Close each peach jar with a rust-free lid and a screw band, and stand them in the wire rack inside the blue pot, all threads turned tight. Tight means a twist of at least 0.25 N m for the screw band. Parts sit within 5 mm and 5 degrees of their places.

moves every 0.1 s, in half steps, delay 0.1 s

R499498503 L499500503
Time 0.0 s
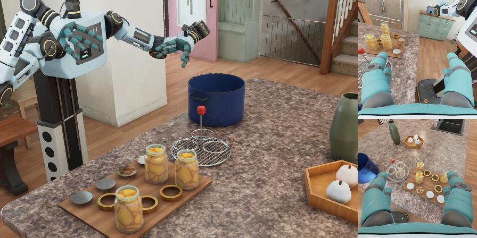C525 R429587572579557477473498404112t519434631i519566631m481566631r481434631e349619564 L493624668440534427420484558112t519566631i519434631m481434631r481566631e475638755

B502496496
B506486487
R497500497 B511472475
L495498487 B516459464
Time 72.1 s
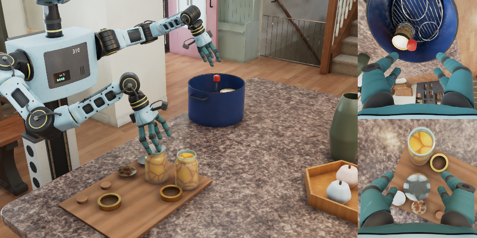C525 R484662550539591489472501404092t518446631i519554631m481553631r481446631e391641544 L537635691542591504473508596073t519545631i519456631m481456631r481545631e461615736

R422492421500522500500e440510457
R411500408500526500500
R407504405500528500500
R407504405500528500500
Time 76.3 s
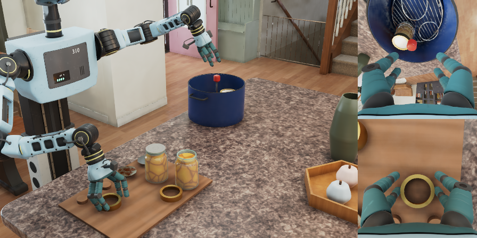C525 R449694512534591474439500421057t518462631i519536631m481542631r481458631e355655536 L537635691542591504473508596073t519545631i519456631m481456631r481545631e461615736

R497464503t500493501i500510501m500499500r500501500
R504442522500496500500i500520502
R511426551500492500500
R521422582501486502500t500495500m500497500
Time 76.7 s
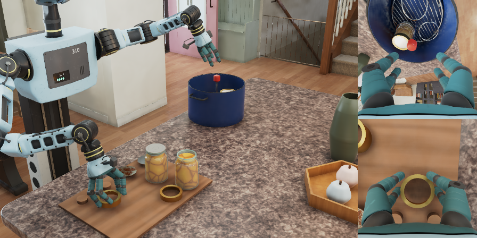C525 R449688514534591475440500420056t518462631i519534631m481543631r481457631e356653535 L537635691542591504473508596073t519545631i519456631m481456631r481545631e461614736

R527422603501482502500m500496500r500503500
R529426613501480502500
R530428617501480502500m500495500r500504500
R531430619502480499500r500504499e567490513
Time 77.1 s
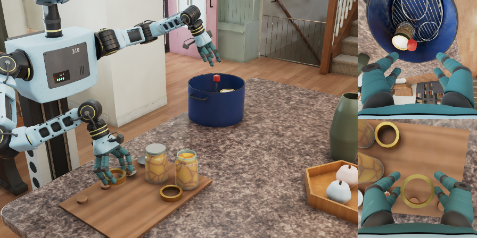C525 R454675530535591478448500415065t518459631i519541631m481543631r481457631e364653536 L537635691542591504473508596073t519545631i519456631m481456631r481545631e461614736

R531430619502482499500m500495499r500505499e573486517
R538434610500478500500m500494499e576480520
R551438594500472500500e582474524
R560452567500470500500m500494500r500506500e573472521
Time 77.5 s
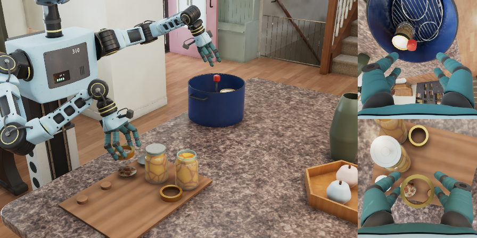C525 R460664549538591482458500409065t518459631i519541631m481543631r481457631e376650539 L537635691542591504473508596073t519545631i519456631m481456631r481545631e461614736

R562470532501470497500m500494500e555474515
R548486507501478497500r500507500e533480507
R526494496m500493500
R509498496
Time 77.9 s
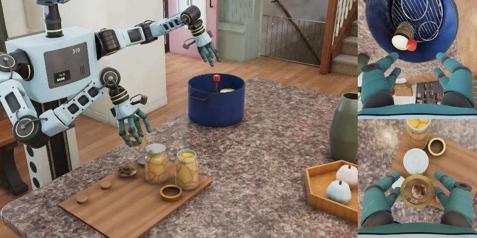C525 R469660555540591488471500404065t518459631i519541631m481543630r481457630e383647541 L537635691542591504473508596073t519545631i519456631m481456631r481545631e461615736

R499498498499498498500m500493501r500508501
Rm500492501
hold
R497500499r500509500
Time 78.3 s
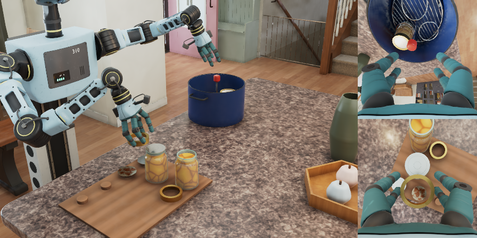C525 R470659555541591489473500404065t518459631i519541631m481543631r481457631e384646541 L537635691542591504473508596073t519545631i519456631m481456631r481545631e461615736

hold
Rm500491500
Rr500510500
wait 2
R511498496m500490499r500510499
R529500491
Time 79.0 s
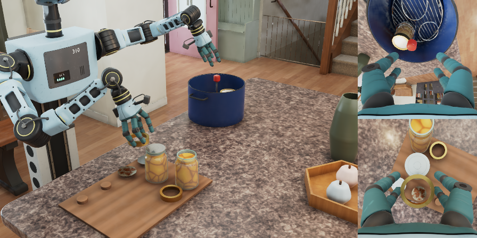C525 R470659555541591489473500404065t518459631i519541631m481543631r481458631e384646541 L537635691542591504473508596073t519545631i519456631m481456631r481545631e461615736

R544500487r500511499
R550502485m500489499
R550502485
R546504486
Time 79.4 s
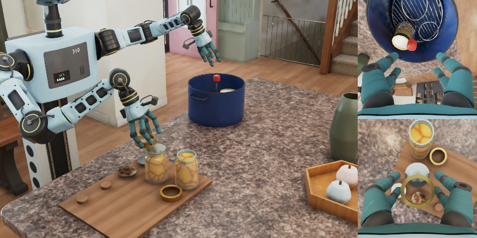C525 R479660552540591489473500404065t518459631i519541631m481542631r481458631e389643543 L537635691542591504473508596073t519545631i519456631m481456631r481545631e461615736

R538508487
R527510492m500488500r500512500
R515514494
R506516498
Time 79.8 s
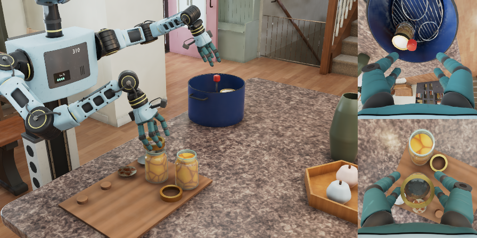C525 R485662551541591489473500404065t518459631i519541631m481542631r481458631e392641545 L537635691542591504473508596073t519545631i519456631m481456631r481545631e461615736

R499520498m500487499r500512499
R496518500
R496516500r500513499
R496514500
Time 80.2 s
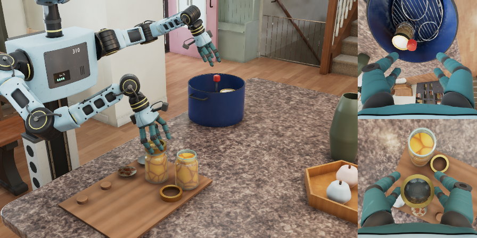C525 R485665551541591489473500404065t518459631i519541631m481542631r481458631e392643546 L537635691542591504473508596073t519545631i519456631m481456631r481545631e461615736

Rm500487499
hold
R498500501m500486499r500514499
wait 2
Rt500493500i500507500m500492500r500508500
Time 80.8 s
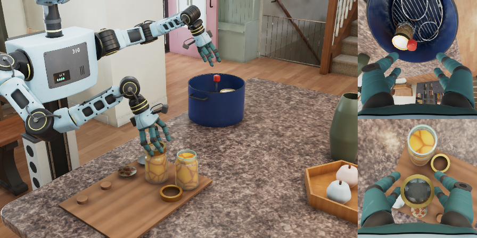C525 R485666551541591489473500404065t518459631i519541631m481542631r481458631e391643546 L537635691542591504473508596073t519545631i519456631m481456631r481545631e461615736

Rt500482500i500518500m500506503r500494503
Rt500482500i500518500m500510503r500489503
Rm500513502r500486502
Rm500512499r500487499
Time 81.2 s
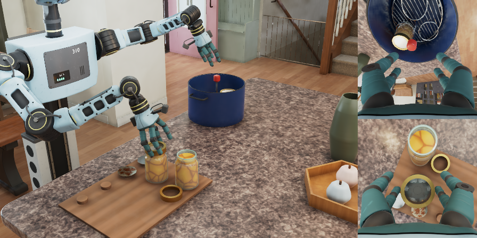C525 R485666551541591489473500404099t518442632i519557631m481551634r481449634e392643546 L537635691542591504473508596073t519545631i519456631m481456631r481545631e461615736

Rm500509498r500491498
Rm500506498r500495498
R491502499504494494500i500501500
R486506497506486489500r500499499
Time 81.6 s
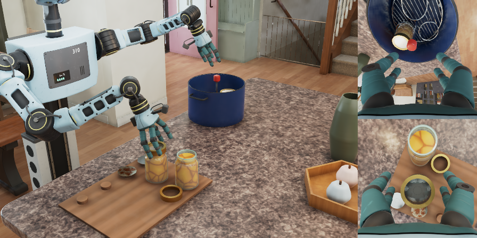C525 R485666551541590489474500403103t518440631i519559631m481559632r481441632e391644546 L537635691542591504473508596073t519545631i519456631m481456631r481545631e461615736

R477510496511476479500m500501499
R473514496514468471500
R468516495515464466500
R470520494515462462500
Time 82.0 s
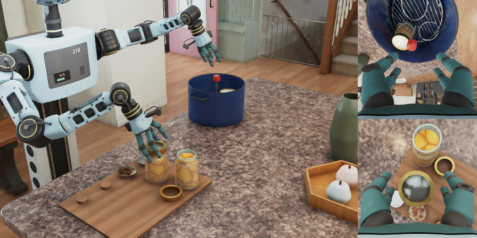C525 R482668550554584503490510401104t518440631i519560631m481560631r481440631e381650542 L537635691542591504473508596073t519545631i519456631m481456631r481545631e461615736

R473522496515464460500e413540486
R475524497513464456500
R480526497511466455500
R484530498510468453500
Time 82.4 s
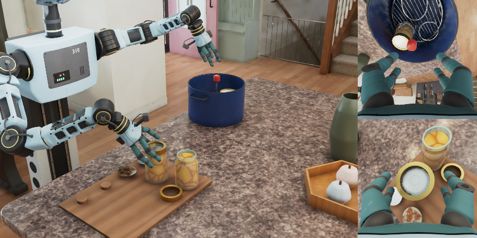C525 R478672550569569522514517402104t518440631i519560631m481560631r481440631e367657541 L537635691542591504473508596073t519545631i519456631m481456631r481545631e461615736

R490532497507470452500
R496536500506472450500
R499538498506476450500
R504542499506478448500
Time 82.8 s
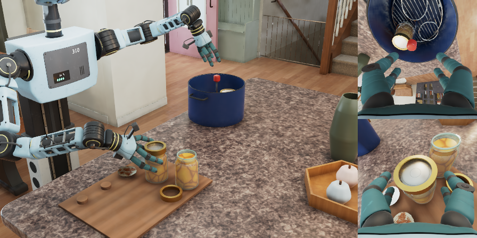C525 R478677551580547537535514407104t518440631i519560631m481560631r481440631e359662544 L537635691542591504473508596073t519545631i519456631m481456631r481545631e461615736

R506542498503480447500
R506542500501482448500
R506534500502488454500
R505526502501492463500
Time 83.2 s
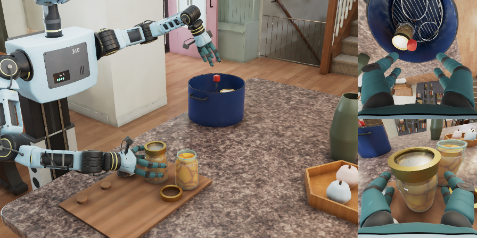C525 R479683551585525546546506412104t518440631i519560631m481560631r481440631e360667550 L537635691542591504473508596073t519545631i519456631m481456631r481545631e461615736

R501516502
R499508503500498489500
hold
hold
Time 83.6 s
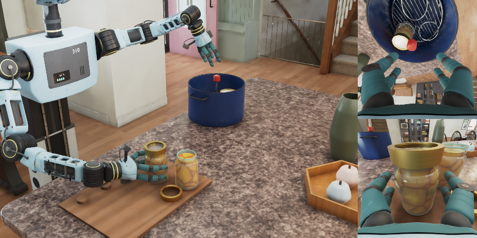C525 R480686551586514549549501413104t518440631i519560631m481560631r481440631e363669556 L537635691542591504473508596073t519545631i519456631m481456631r481545631e461615736

hold
Rt500504500i500495500m500495500r500504500 L482498481503506503500t500502500i500497500m500497500r500502500
L464500462506512504500
Rt500504500m500495500r500504500 L441502435508522510500t500502500
Rt500504500i500496500m500495500r500504500 L424502416511528511500i500499500
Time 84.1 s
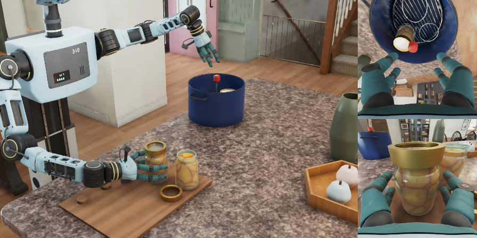C525 R480686551586514549549501413096t518444632i519556631m481556631r481444631e363669556 L534635688541591505477506597076t519546631i519454631m481454631r481546631e462614735

Rt500504500i500496500m500495500r500504500 L413504403512532515500
R497498499i500496500m500495500r500504500 L408504396512534515500
Rt500504500i500496500m500495500r500504500 L405504393510536515500
Rt500504500i500495500m500495500r500504500 L405504393510536515500
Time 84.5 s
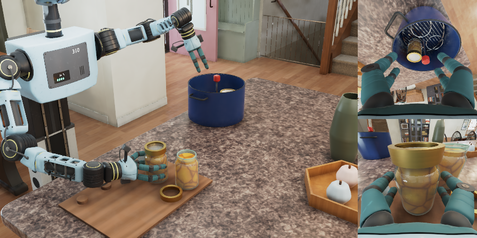C525 R480686551586514549549501413089t518448631i519553631m481552631r481447631e363669556 L523636674536593504491499600077t519547631i519453631m481453631r481547631e466611733

Rm500495500r500504500 L403506394510538515500
Rt500504500i500495500m500495500r500504500 L403504394508538516500
Rt500504500i500495500m500495500r500504500 L402506392508538516500
Rt500504500i500495500m500495500r500504500 L402506392508538516500e556456423
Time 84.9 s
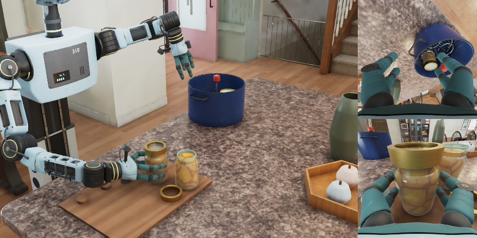C525 R480685551586514549549501413079t518452631i519547631m481546631r481452631e363669556 L506637654528596503515492599077t519547631i519453631m481453631r481547631e476605723

Rt500504500i500495500m500499500r500504500 L404506391507538517500e552450413
Rt500499500i500495500r500504500 L403504394506538515500e547450407
Rt500504500i500493500m500492500r500507500 L403504394506536515500
Rt500514499i500478498m500476498r500522499 L403504394504538516500
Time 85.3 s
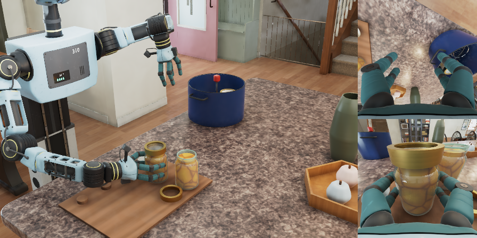C525 R480685551586514549549501413075t518453631i519544631m481545631r481454631e363669556 L491638637521598503536490593077t519547631i519453631m481453631r481547631e484598708

Rt500524497i500465493m500463493r500535494 L404504391504538516500
R496494500t500526496i500461491m500460491r500539492 L404504391502538516500
R491476499i500462492r500539492 L402506392501538514500
R483456500500498500500t500525497 L402506392501538514500
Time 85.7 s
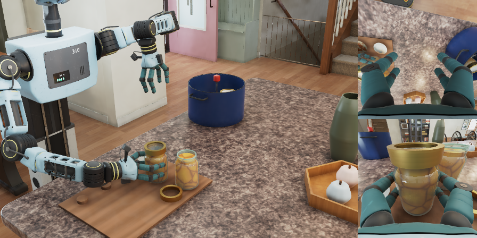C525 R480685551586514549549501413071t518456631i519543631m481543631r481456631e363669555 L476639619513599502555491583077t519547631i519453631m481453631r481547631e489593688

R465434520497492499500 L401504393499538515500e498482374
R443428546498486501500 L401506395499538515500
R426444576496480501500 L402510396499538513500
R417466595498476501500 L409520402499536513500
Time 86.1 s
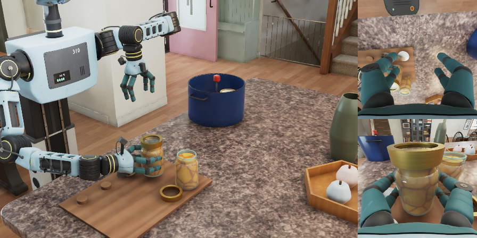C525 R474677555584516552553500415071t518456631i519543631m481543631r481456631e354669553 L460640601506600502572495569077t519547631i519453631m481453631r481547631e488590667

R415486606498472501500 L427532423498530511500
R414494610500470500500 L452540448497520508500
R416496610500470500500 L475532473
R420498608500472500500
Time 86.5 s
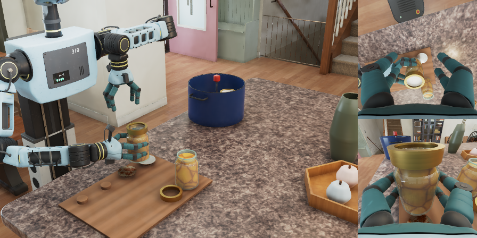C525 R460674571575517563564500423071t518456631i519543631m481543631r481456631e343670555 L449646589501600502582499557077t519547631i519453631m481453631r481547631e486593655

R430496591501476497500 L496506500
R445498573501480497500
R466496545
hold
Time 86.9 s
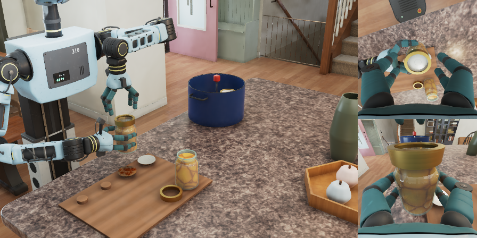C525 R449674586567516572574499432071t518456631i519543631m481543631r481456631e336670557 L449647588500600500583500556077t519547631i519453631m481453631r481547631e486593655

hold
R497498503
hold
hold
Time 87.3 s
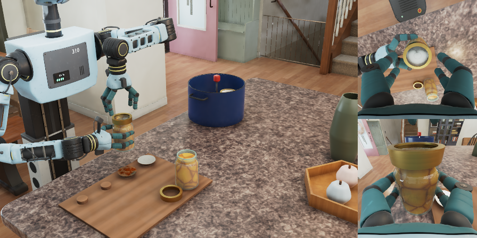C525 R448674587566516574575500434071t518456631i519543631m481543631r481456631e336671557 L449647588500600500583500556077t519547631i519453631m481453631r481547631e486593655

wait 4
R499496503 L500500504
R500496504
hold
hold
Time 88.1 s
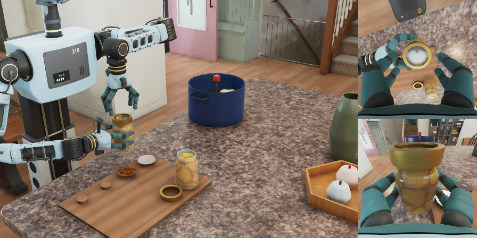C525 R448674587566516574575500434071t518456631i519543631m481543631r481456631e336671557 L449647588500600500583500556077t519547631i519453631m481453631r481547631e486593655

hold
hold
L499512503500496500500
L499524503500492500500
L497536503500488500500
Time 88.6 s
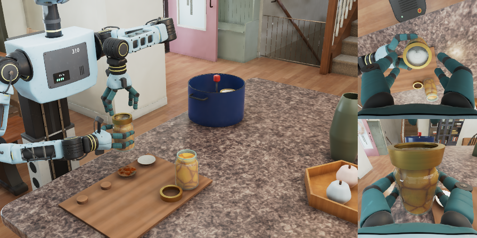C525 R448674587566516574575500434071t518456631i519543631m481543631r481456631e336671557 L449648588500600500582500557077t519547631i519453631m481453631r481547631e486594655

L497540503498486501500
L497540503498486501500
L499536503500488500500
L497524503500492500500
